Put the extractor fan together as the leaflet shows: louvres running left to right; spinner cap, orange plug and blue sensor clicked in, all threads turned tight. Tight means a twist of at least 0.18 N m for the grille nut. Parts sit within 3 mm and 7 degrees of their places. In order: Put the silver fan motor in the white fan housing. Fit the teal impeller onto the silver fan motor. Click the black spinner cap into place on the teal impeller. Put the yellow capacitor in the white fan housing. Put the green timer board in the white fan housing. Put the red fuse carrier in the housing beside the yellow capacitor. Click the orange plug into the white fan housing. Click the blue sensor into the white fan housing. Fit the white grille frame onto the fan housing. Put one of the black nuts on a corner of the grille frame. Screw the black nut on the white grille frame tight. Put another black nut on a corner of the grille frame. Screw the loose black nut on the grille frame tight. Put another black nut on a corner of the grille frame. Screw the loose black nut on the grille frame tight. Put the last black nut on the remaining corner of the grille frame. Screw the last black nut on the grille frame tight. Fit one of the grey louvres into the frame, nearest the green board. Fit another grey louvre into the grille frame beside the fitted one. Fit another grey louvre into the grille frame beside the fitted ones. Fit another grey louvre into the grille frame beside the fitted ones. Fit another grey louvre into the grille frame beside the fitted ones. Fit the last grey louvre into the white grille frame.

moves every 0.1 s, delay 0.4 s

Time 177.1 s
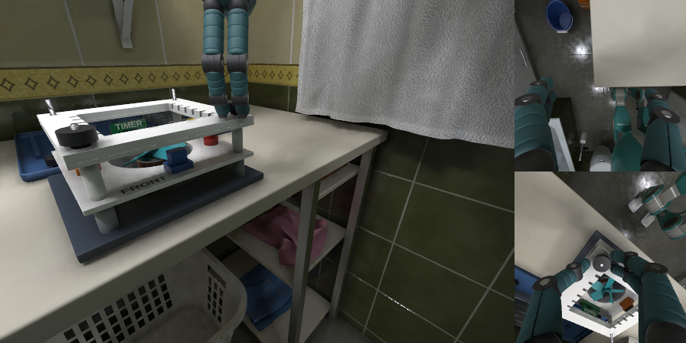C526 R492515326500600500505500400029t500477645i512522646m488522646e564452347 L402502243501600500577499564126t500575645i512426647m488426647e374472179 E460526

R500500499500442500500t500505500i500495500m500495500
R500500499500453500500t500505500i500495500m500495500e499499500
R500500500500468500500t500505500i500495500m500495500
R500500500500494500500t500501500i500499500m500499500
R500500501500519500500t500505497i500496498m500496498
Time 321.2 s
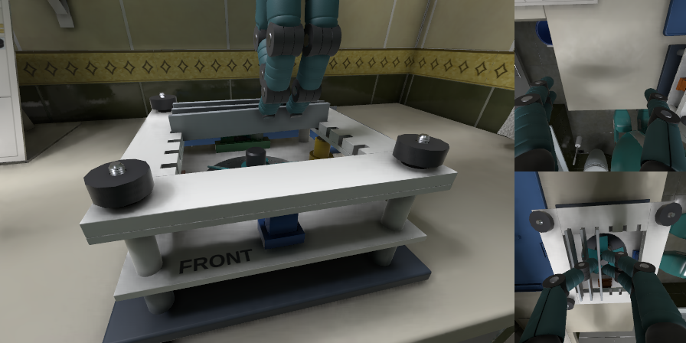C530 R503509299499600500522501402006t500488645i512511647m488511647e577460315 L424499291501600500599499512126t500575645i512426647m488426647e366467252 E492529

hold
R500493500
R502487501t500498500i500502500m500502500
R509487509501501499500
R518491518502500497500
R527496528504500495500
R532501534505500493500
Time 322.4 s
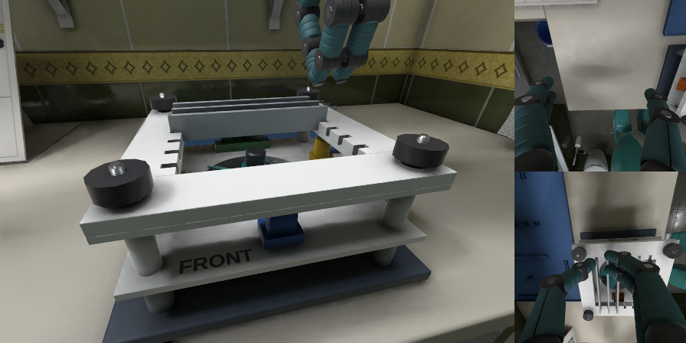C530 R516504313507600506522505403012t500485645i512514647m488514647e586456312 L424499291501600500599499512126t500575645i512426647m488426647e366467252 E492529

R505531539507499499500e501511500
R505526542504499501500
R506521546502499504500
R508515548500499506500
R510508550499500506500
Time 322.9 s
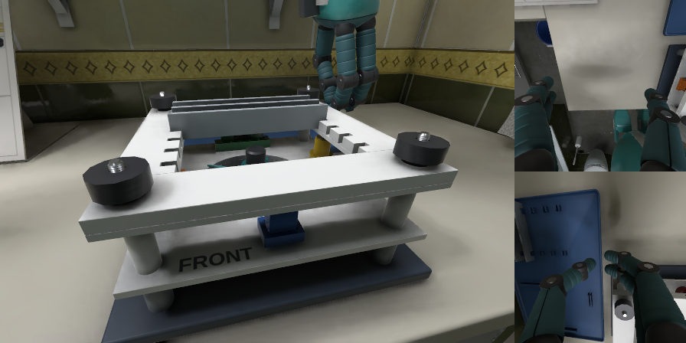C530 R526518333516597519523515404012t500485645i512514647m488514647e591461310 L424498291501600500599499512126t500575645i512426647m488426647e366467252 E492529

R510503550498500506500
R509499549498499506500
R506496547498499504500
R502494542499500502500
R499495531499500501500
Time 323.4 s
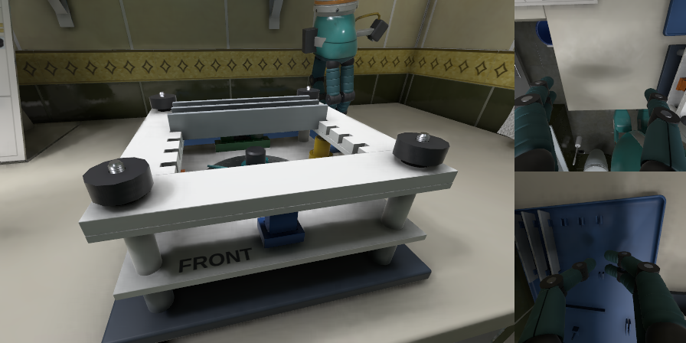C530 R531527359509598519522517404012t500485645i512514647m488514647e591466310 L424498291501600500599499512126t500575645i512426647m488426647e366467252 E492529

R498496520499500500500
R498500510
R499502503
R500503500
R500502500
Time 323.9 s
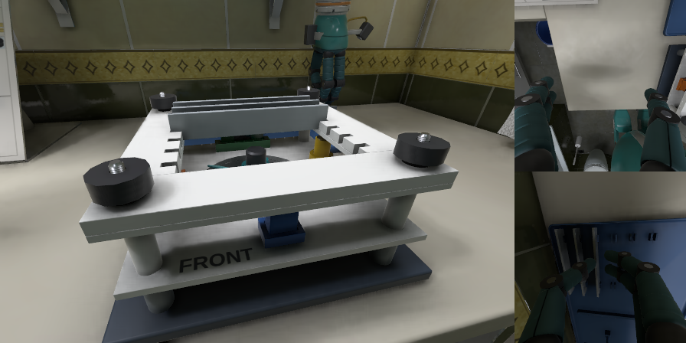C530 R534525380504599515522513403012t500485645i512514647m488514647e580467314 L424498291501600500599499512126t500575645i512426647m488426647e366467252 E492529

hold
R499501500
hold
hold
hold
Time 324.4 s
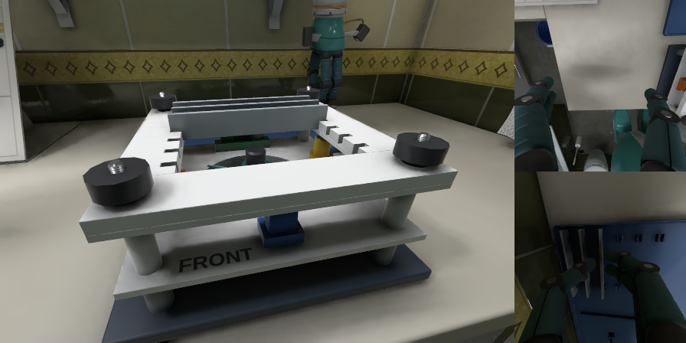C530 R533526382504599515522513403012t500485645i512514647m488514647e577467314 L424498291501600500599499512126t500575645i512426647m488426647e366467252 E492529

R500501501497500500500
R500502502493500501500
R500504502491500503500
R500507502490500503500
R500509501493500502500
R499509501
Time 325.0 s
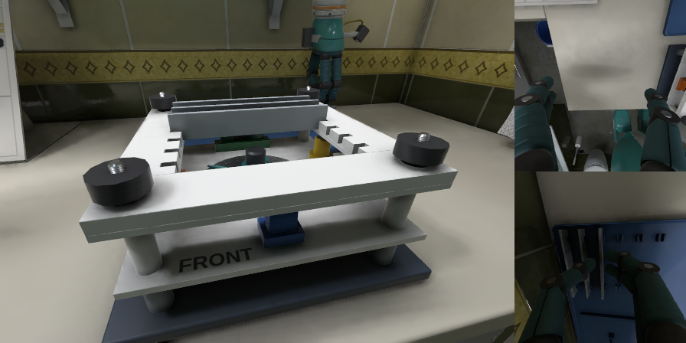C530 R533527382504599513522512403012t500485645i512514647m488514647e576467315 L424498291501600500599499512126t500575645i512426647m488426647e366467252 E492529

R500506500
R500502500
hold
Rt500504500i500496500m500496500
Rt500505500i500495500m500495500
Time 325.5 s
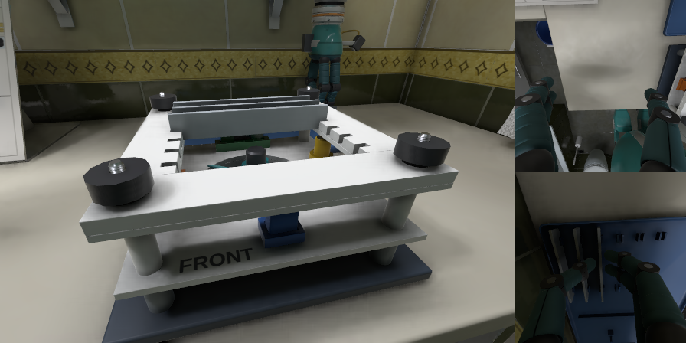C530 R533530383500600500522500402012t500485645i512514647m488514647e568469316 L424498291501600500599499512126t500575645i512426647m488426647e366467252 E492529

Rt500505500i500495500m500495500
Rt500505500i500494500m500495500
Rt500505500i500495500m500495500
Rt500502499i500498499m500498499
Rt500506496i500496497m500496497
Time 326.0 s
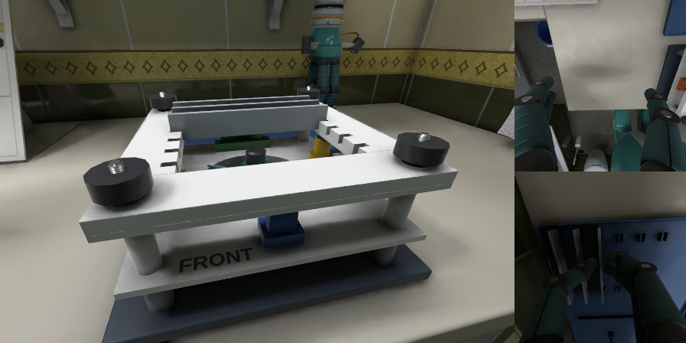C530 R533531383500600500522500402005t500489645i512511647m488510647e568470316 L424498291501600500599499512126t500575645i512426647m488426647e366467252 E492529

Rt500510495i500493496m500493496
R500500500t500510495i500492496m500492496
R500497500
R500493500
R500490500
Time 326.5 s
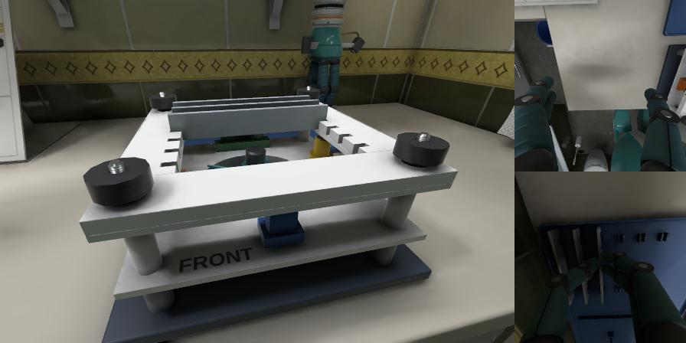C530 R533531383500600500522500402000t500491645i512508647m488508646e568469316 L424498291501600500599499512126t500575645i512426647m488426647e366467252 E492529

R500490499
R499492492502500500500e517494498
R499495484505500501500
R498499477506500501500
R497502474507501501500
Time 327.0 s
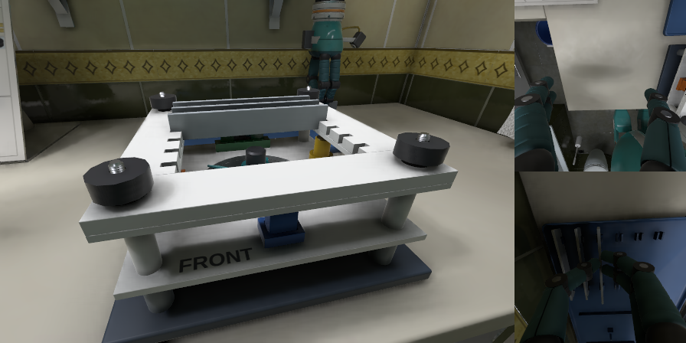C530 R533528383500600500522500402000t500492645i512508646m488508646e568468316 L424498291501600500599499512126t500575645i512426647m488426647e366467252 E492529

R495503473507500500500
R494501473506500499500
R493499473506500498500
R492499474506500497500
R492499474506500496500
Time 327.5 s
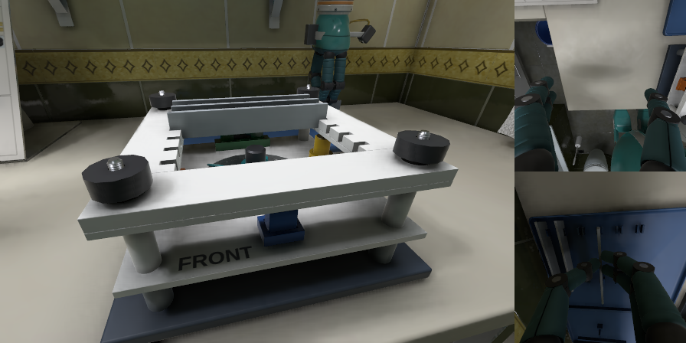C530 R532526372499599511521511403000t500492645i512508646m488508646e583467313 L424498291501600500599499512126t500575645i512426647m488426647e366467252 E492529

R492497474506500496500e503494499
R493495475506501496500
R493493475505501496500
R494492476503500496500
R495489477502500496500
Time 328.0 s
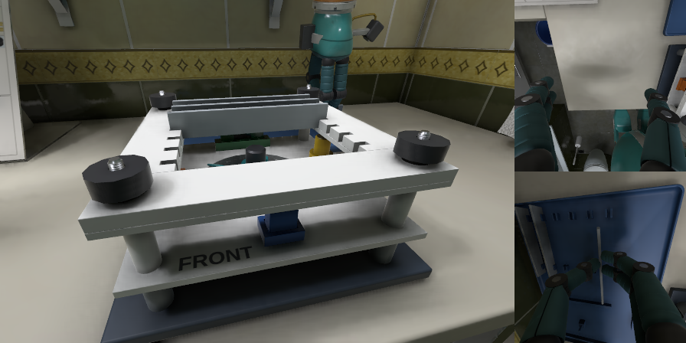C530 R528526358505597523522522405000t500492645i512508646m488508646e591467310 L424498291501600500599499512126t500575645i512426647m488426647e366467252 E492529

R496487477
R497485478500500499500
R497483481
R496481482498500500500
R495480483496500501500
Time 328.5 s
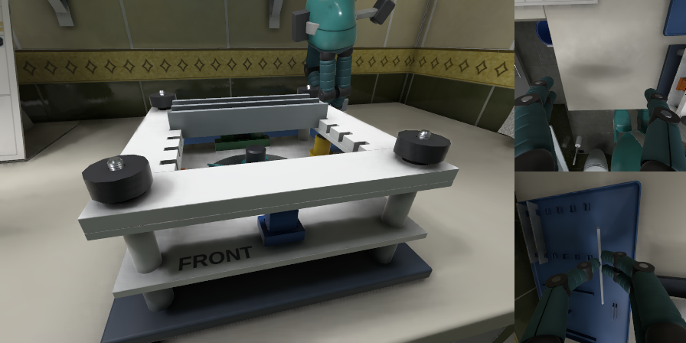C530 R525521345512594531523527407000t500492645i512508646m488508646e591463310 L424498291501600500599499512126t500575645i512426647m488426647e366467252 E492529

R493480484496500502500
R492481485495500502500
R490482484494500502500
R489483483494500503500
R489487481494500503500
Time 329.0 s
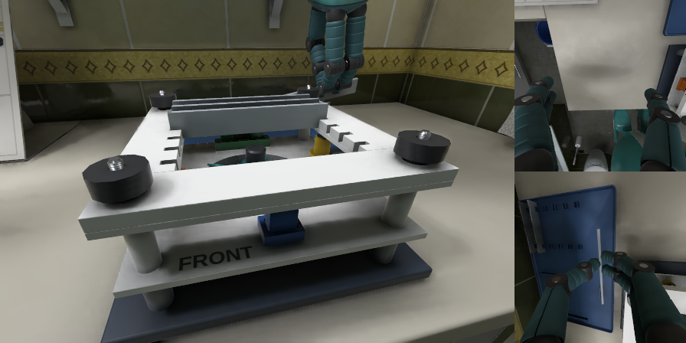C530 R522511335511595528523525406000t500492645i512508646m488508646e591459310 L424498291501600500599499512126t500575645i512426647m488426647e366467252 E492529

R488490480495500502500
R488493479495500502500e490495503
R489495477495500502500e492494502
R489497476495500502500
R489499476495500501500
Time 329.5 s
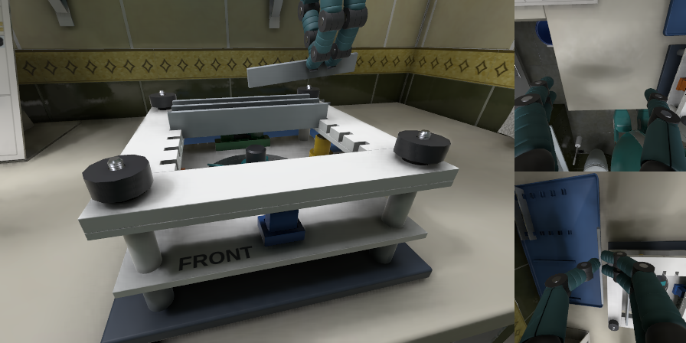C530 R517502325506598518522516404000t500492645i512508646m488508646e588455311 L424498291501600500599499512126t500575645i512426647m488426647e366467252 E492529

R490501476496500501500
R490501477496500502500
R491502476495500502500
R491503475495500501500
R491502476496500501500
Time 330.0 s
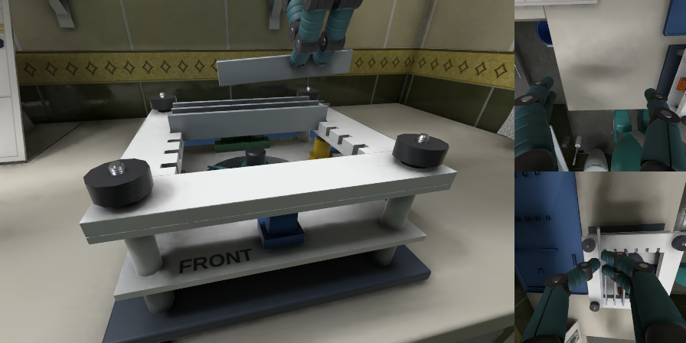C530 R510501312504599510522509403000t500492645i512508646m488508646e583454313 L424499291501600500599499512126t500575645i512426647m488426647e366467252 E492529

R492502480497500501500
R494502484497500501500
R497503491
R499504498
R500504500
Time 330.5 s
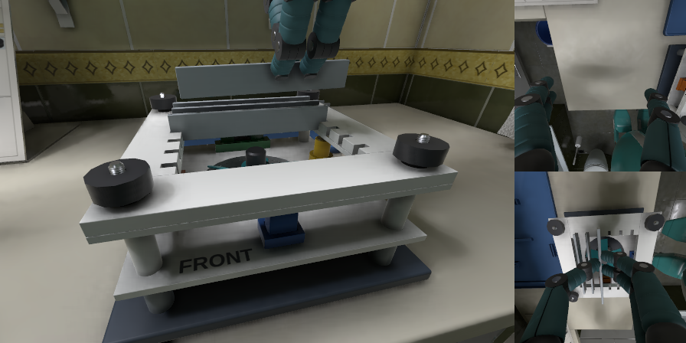C530 R505502299501600503522502402000t500492645i512508646m488508646e578456314 L424499291501600500599499512126t500575645i512426647m488426647e366467252 E492529

R500503500
hold
hold
hold
R501506499
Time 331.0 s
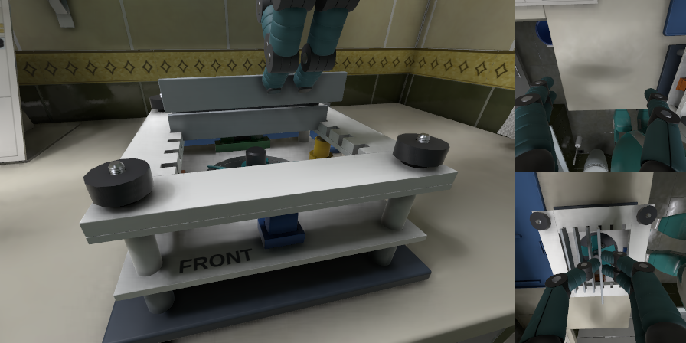C530 R504504296500600500522500402000t500492645i512508646m488508646e576457315 L424498291501600500599499512126t500575645i512426647m488426647e366467252 E492529

R502511497501500501500
R502510497
R501507499
R500506500
R500506500
R500504500
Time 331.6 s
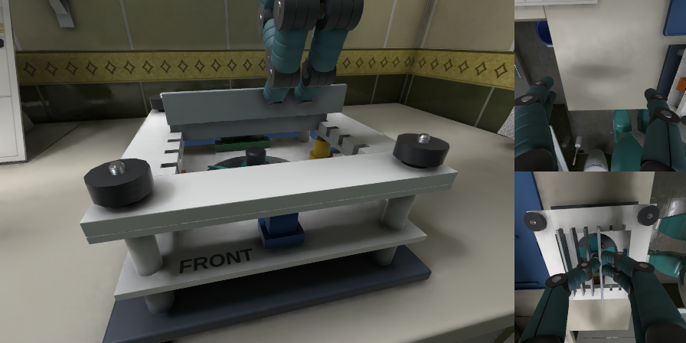C530 R504506295499600501522501402000t500492645i512508646m488508646e576459315 L424499291501600500599499512126t500575645i512426647m488426647e366467252 E492529

R500502500
hold
R500501500
hold
hold
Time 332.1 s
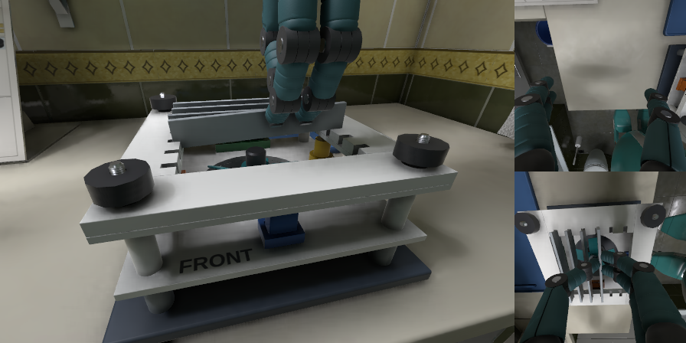C530 R505509295499600501522501402000t500492645i512508646m488508646e577461315 L424499291501600500599499512126t500575645i512426647m488426647e366467252 E492529

R500494500
R500487500
R499483501499500500500
R498484502499500499500
hold
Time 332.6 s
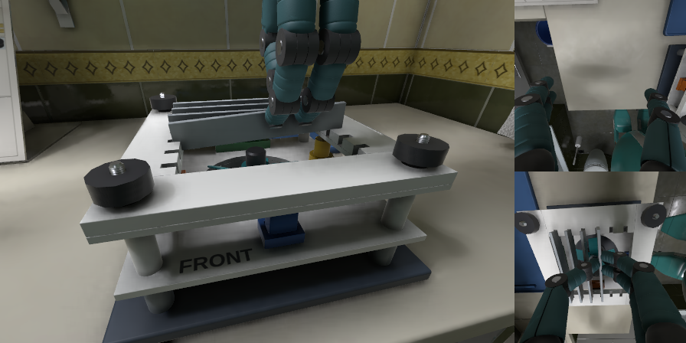C530 R505509295499600501522501402000t500492645i512508646m488508646e577461315 L424499291501600500599499512126t500575645i512426647m488426647e366467252 E492529

R499500500
R500503500
R500503500
hold
hold
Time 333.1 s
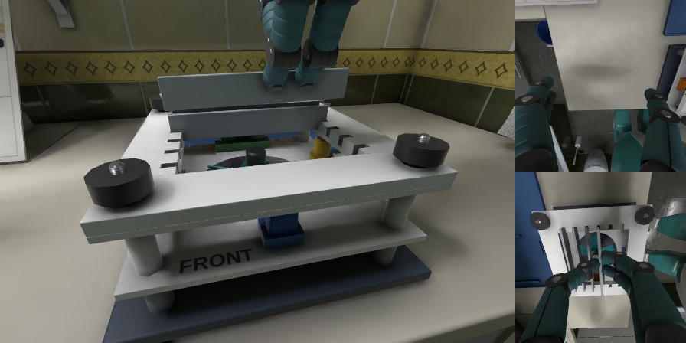C530 R504503295500600500522500402000t500492645i512508646m488508646e576457315 L424499291501600500599499512126t500575645i512426647m488426647e366467252 E492529

hold
R501506499501500501500
R502511499502500502500
R502510499
R501507500e503501500
R500506501
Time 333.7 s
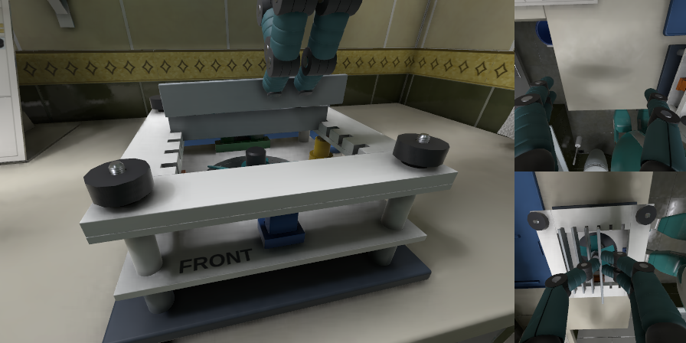C530 R504504295500600500522500402000t500492645i512508646m488508646e575458315 L424499291501600500599499512126t500575645i512426647m488426647e366467252 E492529

R500505500
R500504500
hold
hold
hold
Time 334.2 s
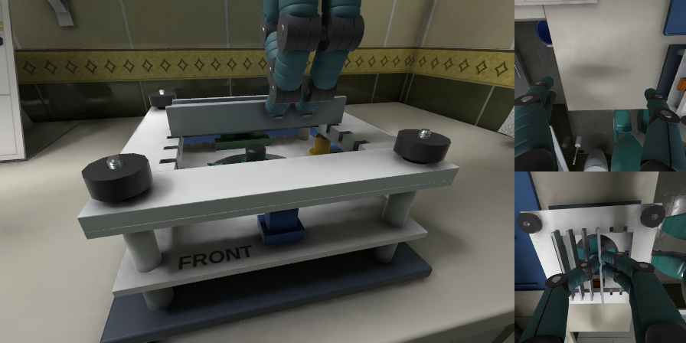C530 R505508295498600502522502402000t500492645i512508646m488508646e577459315 L424498291501600500599499512126t500575645i512426647m488426647e366467252 E492529

R501500500t500504498i500496498m500496498
R501499500t500500499i500499500m500499500
R500498500t500499500i500501500m500502500
Rt500498500i500502500m500502500
R500500499i500502500m500502500
hold
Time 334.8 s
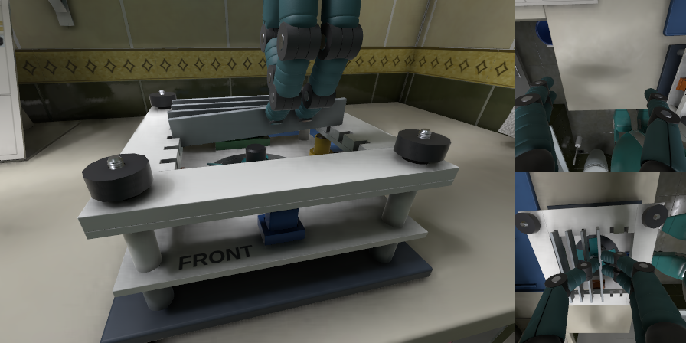C530 R505509295499600502522502402000t500491645i512508646m488508646e577460315 L424498291501600500599499512126t500575645i512426647m488426647e366467252 E492529

hold
Rt500499500i500501500m500501500
hold
Rt500499500
Ri500501500
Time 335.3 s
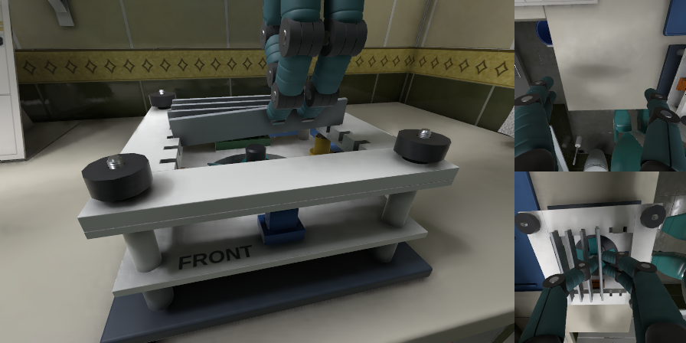C530 R505508295498600502522502402006t500488645i512511646m488511646e577459315 L424498291501600500599499512126t500575645i512426647m488426647e366467252 E492529

hold
Rt500503500i500497500m500496500
Ri500496500m500495500
R500500501t500504500i500496500m500495500
Rt500499500i500496500m500499500
Rt500499500i500499500m500499499
Rt500504498i500498499m500496498
Rt500510496i500495497m500493497
Rt500512495i500494497m500492497
Rt500510496i500494497m500492497
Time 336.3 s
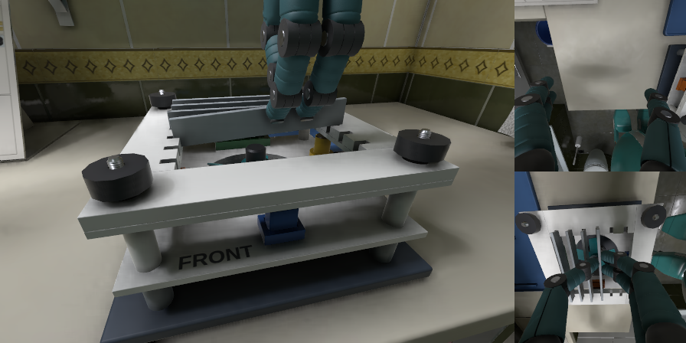C530 R505508295498600502522502402002t500490645i512508647m488508647e577459315 L424498291501600500599499512126t500575645i512426647m488426647e366467252 E492529

hold
hold
R499500500
R498500499
R498500499
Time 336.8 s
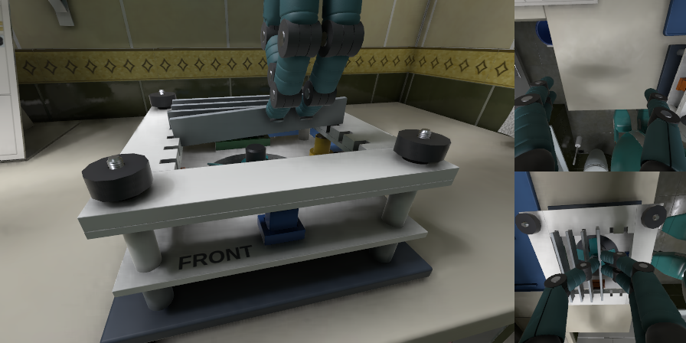C530 R505508295498600502522502402000t500491645i512508646m488507646e577459315 L424498291501600500599499512126t500575645i512426647m488426647e366467252 E492529

R498500500
hold
R500501500
hold
R500501500
hold
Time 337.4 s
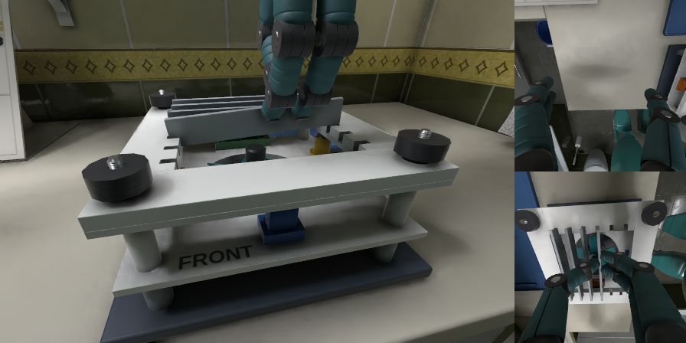C530 R504508295498600502522502402000t500491645i512508646m488507646e576460315 L424498291501600500599499512126t500575645i512426647m488426647e366467252 E492529

hold
Rt500507497i500495498m500494497
Rt500502499i500498499m500498499
Rt500499500i500501500m500501500
Rt500498500i500502500m500502500
Rt500498500i500502500m500502500
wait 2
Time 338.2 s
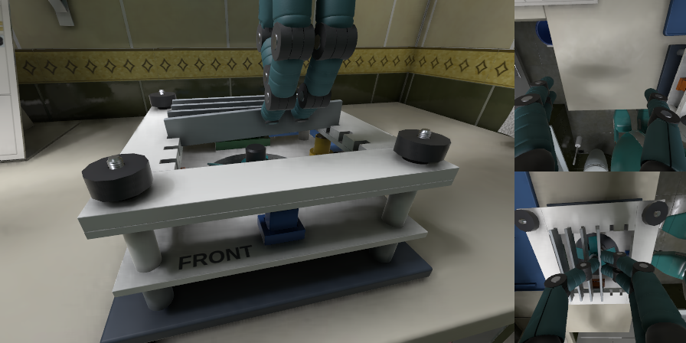C530 R504509295498600502522502402000t500491645i512508646m488508646e576460315 L424498291501600500599499512126t500575645i512426647m488426647e366467252 E492529

Ri500501500m500502500
Ri500501500
Rt500499500
R500500499i500501500
hold
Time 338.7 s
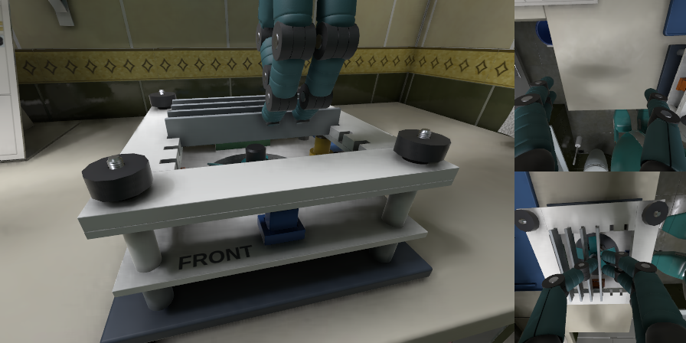C530 R504509295498600502522502402005t500488645i512510646m488510646e576460315 L424498291501600500599499512126t500575645i512426647m488426647e366467252 E492529

hold
hold
R500493500
R500487502500502500500t500499500i500501500m500501500
R501487510502509500500
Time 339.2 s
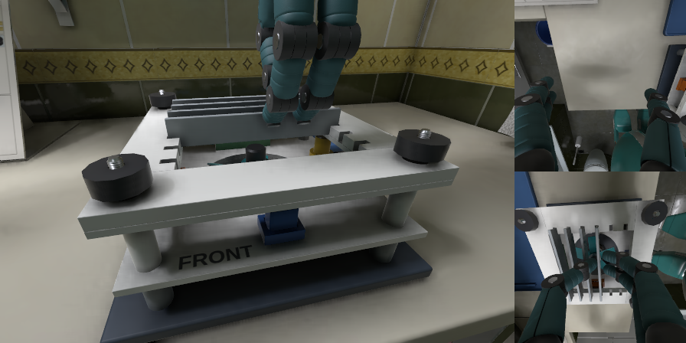C530 R504509294498600502522502402007t500487645i512511646m488512646e576460315 L424498291501600500599499512126t500575645i512426647m488426647e366467252 E492529

R501490520503518501500
R502494529504526502500
R502498535505531503500
R503501537506533504500
R503502537506533505500
